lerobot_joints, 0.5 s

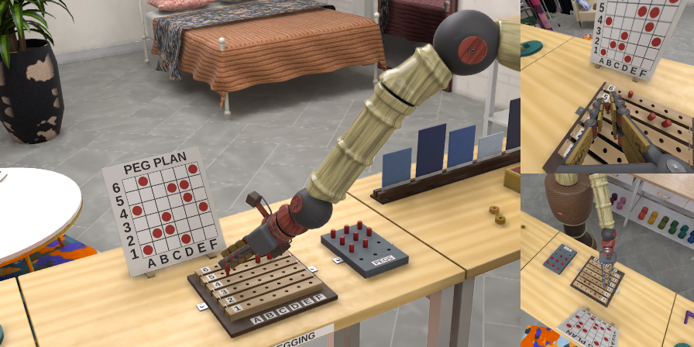R joints -49 37 36 72 -119 23 -40, 649 557 87, 71 28 -65, 37 -93 -1, 11. Torso joints 289. Camera -404 1189 851, 75 -52 -41, -59 -81 -5
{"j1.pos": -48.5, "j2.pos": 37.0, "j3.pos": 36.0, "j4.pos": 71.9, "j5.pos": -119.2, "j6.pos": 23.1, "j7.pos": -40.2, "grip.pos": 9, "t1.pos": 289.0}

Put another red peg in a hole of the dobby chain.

{"j1.pos": -48.5, "j2.pos": 38.4, "j3.pos": 37.1, "j4.pos": 70.3, "j5.pos": -120.7, "j6.pos": 23.5, "j7.pos": -38.6, "grip.pos": 0, "t1.pos": 288.9}
